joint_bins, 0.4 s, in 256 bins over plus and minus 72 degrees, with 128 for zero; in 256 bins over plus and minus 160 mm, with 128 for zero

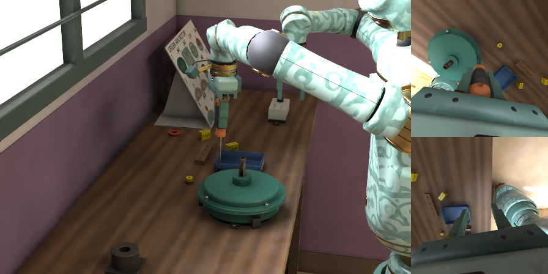R joints 117 75 -91 132 -119 120 -83, 381 -310 191, 0 0 -100, -99 -17 0, 52. L joints 126 1 -110 74 146 -96 121, 532 -28 203, 2 2 -100, 43 -90 -1, 32. Torso joints 234. Base. Camera 243 1558 801, 19 -91 -37, -98 -21 1

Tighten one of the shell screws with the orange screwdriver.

128 128 128 128 128 128 128 121 114 131 149 129 117 109 52 52 128 128 128 128
